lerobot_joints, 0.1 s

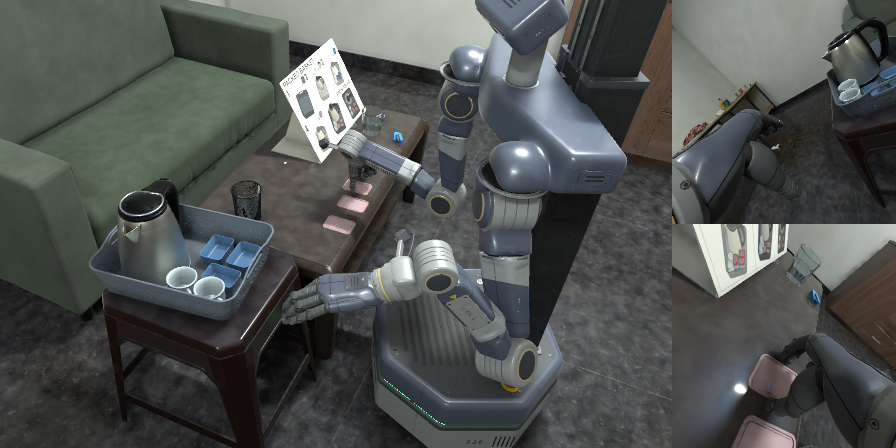R joints 20 2 10 98 -37 -94 80, 296 -458 419, 1 0 -100, -41 -91 -1, 64, tips 15 7 124, 24 87 126, 7 86 125, -10 40 66, -21 39 60. L joints 92 33 -53 130 50 -81 -4, 420 349 700, 41 0 -91, -91 0 -41, 96, tips 15 12 123, 21 -106 124, 4 -106 125, -13 -107 122, -28 -104 102. Torso joints 237. Base. Camera 425 1017 1477, -3 -77 -64, -100 2 3
{"right_j1.pos": 20.0, "right_j2.pos": 2.2, "right_j3.pos": 9.6, "right_j4.pos": 97.7, "right_j5.pos": -36.9, "right_j6.pos": -94.4, "right_j7.pos": 80.0, "right_grip.pos": 67, "right_thumb_x.pos": 15.0, "right_thumb_y.pos": 7.3, "right_thumb_z.pos": 124.4, "right_index_x.pos": 23.5, "right_index_y.pos": 86.5, "right_index_z.pos": 125.8, "right_middle_x.pos": 6.6, "right_middle_y.pos": 86.3, "right_middle_z.pos": 125.3, "right_ring_x.pos": -9.9, "right_ring_y.pos": 40.2, "right_ring_z.pos": 65.9, "right_little_x.pos": -21.4, "right_little_y.pos": 38.9, "right_little_z.pos": 59.6, "left_j1.pos": 92.1, "left_j2.pos": 32.7, "left_j3.pos": -53.1, "left_j4.pos": 130.1, "left_j5.pos": 49.9, "left_j6.pos": -81.4, "left_j7.pos": -3.6, "left_grip.pos": 100, "left_thumb_x.pos": 15.0, "left_thumb_y.pos": 12.0, "left_thumb_z.pos": 123.1, "left_index_x.pos": 21.1, "left_index_y.pos": -105.7, "left_index_z.pos": 124.2, "left_middle_x.pos": 4.0, "left_middle_y.pos": -106.2, "left_middle_z.pos": 125.3, "left_ring_x.pos": -12.5, "left_ring_y.pos": -106.9, "left_ring_z.pos": 121.5, "left_little_x.pos": -28.1, "left_little_y.pos": -104.4, "left_little_z.pos": 102.2, "t1.pos": 236.6, "forward.pos": 0.0, "left.pos": 0.0, "turn_left.pos": 0.0}

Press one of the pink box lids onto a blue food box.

{"right_j1.pos": 20.0, "right_j2.pos": 1.8, "right_j3.pos": 9.7, "right_j4.pos": 96.5, "right_j5.pos": -36.8, "right_j6.pos": -93.1, "right_j7.pos": 80.8, "right_grip.pos": 67, "right_thumb_x.pos": 15.1, "right_thumb_y.pos": 7.1, "right_thumb_z.pos": 124.4, "right_index_x.pos": 23.5, "right_index_y.pos": 86.5, "right_index_z.pos": 125.8, "right_middle_x.pos": 6.6, "right_middle_y.pos": 86.5, "right_middle_z.pos": 125.3, "right_ring_x.pos": -9.9, "right_ring_y.pos": 40.4, "right_ring_z.pos": 65.8, "right_little_x.pos": -21.1, "right_little_y.pos": 38.9, "right_little_z.pos": 59.7, "left_j1.pos": 92.1, "left_j2.pos": 32.7, "left_j3.pos": -53.2, "left_j4.pos": 130.1, "left_j5.pos": 49.9, "left_j6.pos": -81.4, "left_j7.pos": -3.5, "left_grip.pos": 100, "left_thumb_x.pos": 15.0, "left_thumb_y.pos": 12.0, "left_thumb_z.pos": 123.1, "left_index_x.pos": 21.1, "left_index_y.pos": -105.6, "left_index_z.pos": 124.2, "left_middle_x.pos": 4.0, "left_middle_y.pos": -106.2, "left_middle_z.pos": 125.3, "left_ring_x.pos": -12.5, "left_ring_y.pos": -106.9, "left_ring_z.pos": 121.5, "left_little_x.pos": -28.1, "left_little_y.pos": -104.4, "left_little_z.pos": 102.2, "t1.pos": 236.6, "forward.pos": 0.1, "left.pos": 0.2, "turn_left.pos": 0.0}
